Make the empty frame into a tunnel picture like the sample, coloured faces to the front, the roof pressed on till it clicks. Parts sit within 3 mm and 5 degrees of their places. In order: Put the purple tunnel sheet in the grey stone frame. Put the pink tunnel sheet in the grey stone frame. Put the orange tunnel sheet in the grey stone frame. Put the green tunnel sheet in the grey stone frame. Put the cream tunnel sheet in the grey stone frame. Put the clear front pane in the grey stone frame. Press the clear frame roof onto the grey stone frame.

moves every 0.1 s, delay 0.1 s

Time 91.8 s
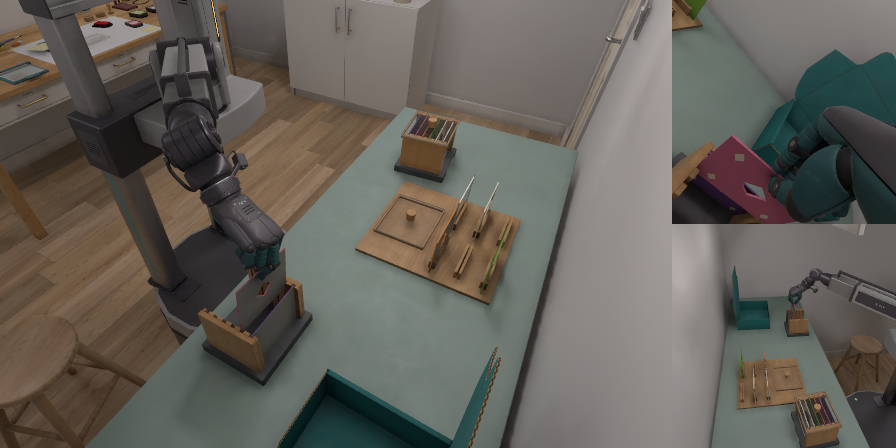C543 R467634360497599484587494451000t515542621i523553621m506552622r493528568l483528570e435589402

R499504497503500499500
hold
hold
R501513501498500497500
R500526501496500493500
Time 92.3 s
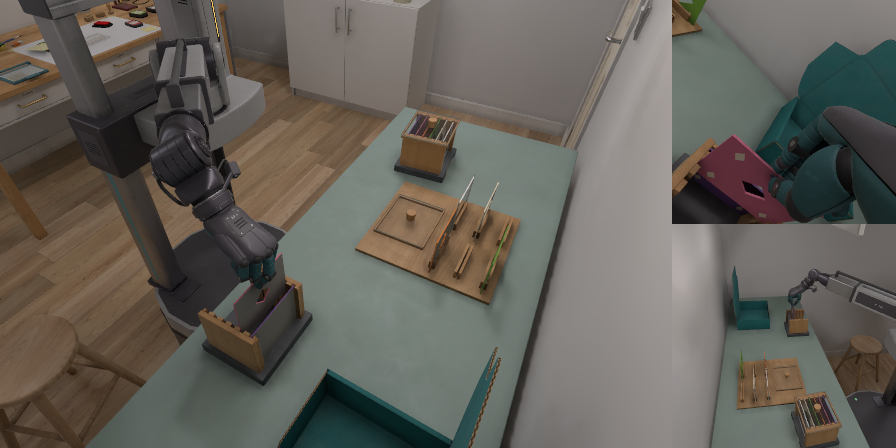C543 R467636360500599486587493451000t515542621i523553621m506552622r493528568l483528570e434591401

R499536501493500488500
R498538501491500485500
R498532502490500483500
R498523502491500484500
R499513501494500490500
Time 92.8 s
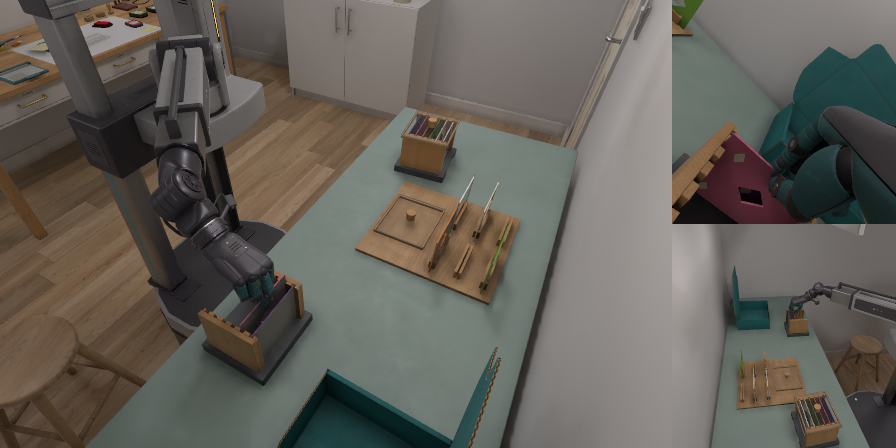C543 R466652360522594473582467454000t515542621i524553621m506553623r493528568l483528570e424614408

R500507500
hold
hold
hold
R501501500499500498500t503522488i497488495m499487493l500500501
R500501500498500496500t500501500i500501500m500501500r500500501l500500501
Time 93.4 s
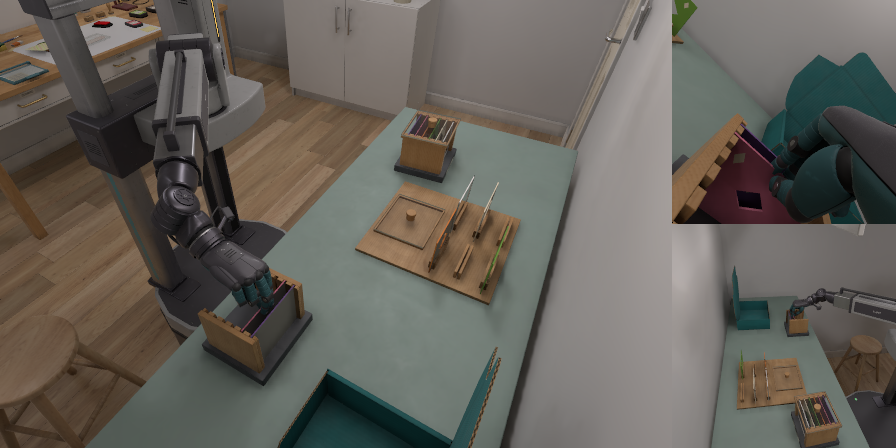C543 R466654360527591470580461455000t515543621i524554621m506554623r493528568l483528570e423617409

R500500500498500495500t500499500r501500500l501500500
R500500501498500496500r501500500l500500499
R500500501498500498500t500499499i500499500m499500499r500500499
R500501500499500499500i499500500r499500500
Rt500496500i499502501m500503499l501500500
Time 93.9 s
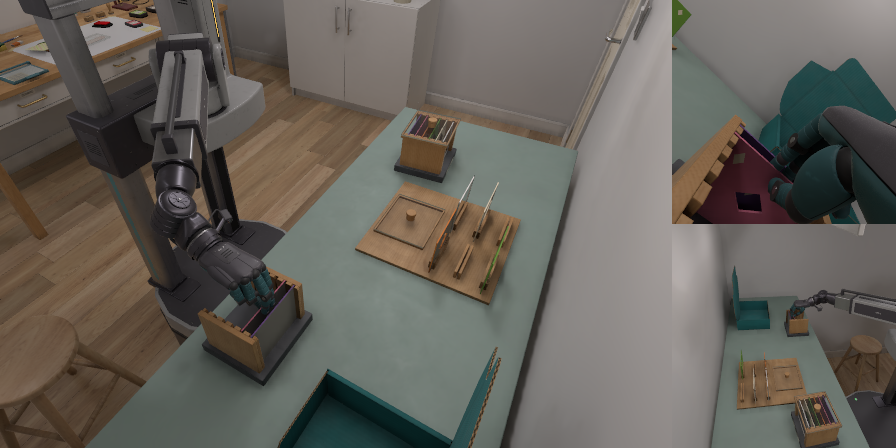C543 R466654360532588466578455456002t515540621i524558622m506557624r493528567l481528570e421619410

Rt500496500i499502500m500503499
Rt500497500i500502500
Rt500498500i500502500m500502500r500500502l501501500
R500495500t500496501i500504501m500504500r499500503l500501499
R499489501t500496501m500503500l501501500
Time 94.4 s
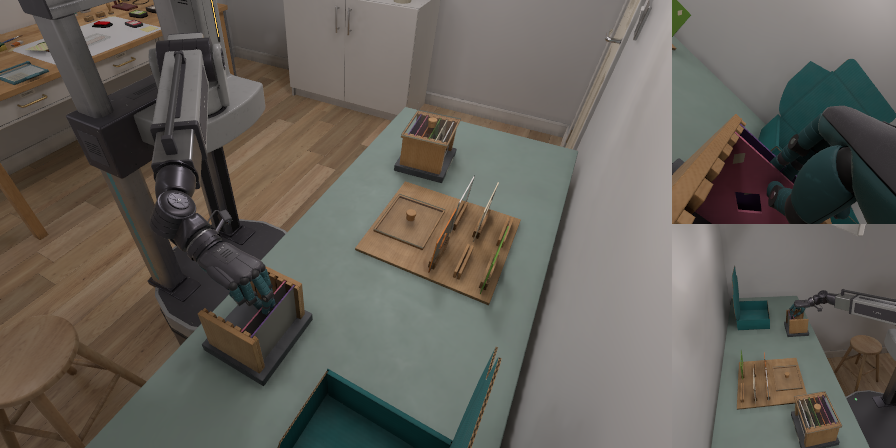C543 R466654360533588466577454456009t515536620i523560622m506560623r493528568l482528570e421619410

R502483504498500497500r499503506l501501500
R508480507495500491500t500498501r499502507l501502500
R522482514492500487500r499502505
R537488522490500485500r500501503l501502500
R548494529491500486500r500501502
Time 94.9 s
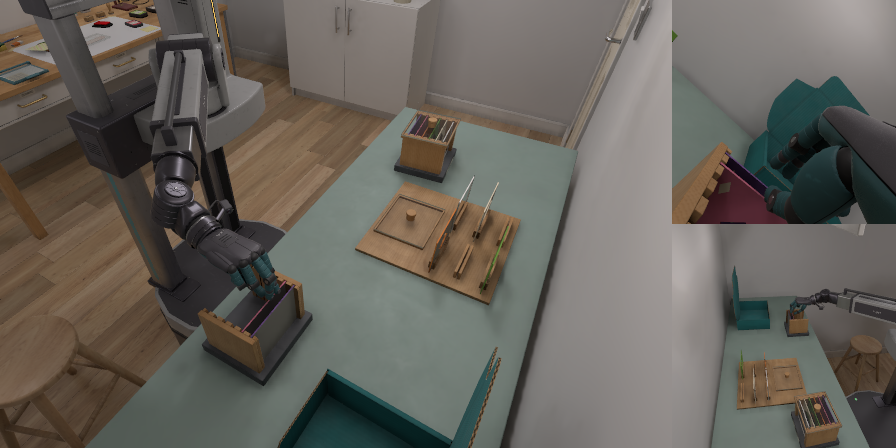C543 R472645364544580459571441460016t515532622i523564623m506563623r491531576l481530570e424619418

R552497530494500489500
R553499530497500493500l501501501
R553500530
R553500530501500501500l500501501
R553500530503500505500
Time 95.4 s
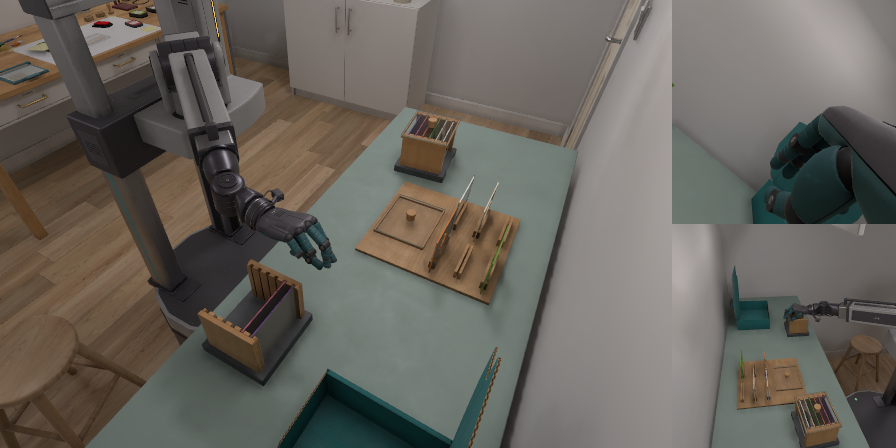C543 R499643380554570454562430465016t515532622i523564623m506563623r492532578l482531570e444623433

R554499529505499509500
R554498529506499511500
R553498529508499513500
R552498528509500515500
R551498526510500517500
